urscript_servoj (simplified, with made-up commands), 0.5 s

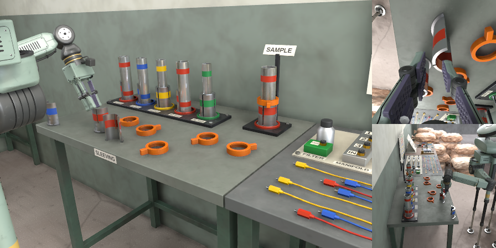R joints -96 90 76 106 62 96 66, 582 232 97, 5 -42 -91, 99 17 -2, 24. Torso joints 618. Base. Camera -59 -757 412, 71 62 -34, 65 -76 -5
servoj([-1.6819, 1.5652, 1.3178, 1.8522, 1.0895, 1.6724, 1.1493])
rq_move(204)
set_torso([0.618])
set_base([0.000, 0.000, 0.0000])

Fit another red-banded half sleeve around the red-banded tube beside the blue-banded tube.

servoj([-1.6888, 1.5391, 1.3467, 1.8651, 1.1215, 1.6521, 1.1593])
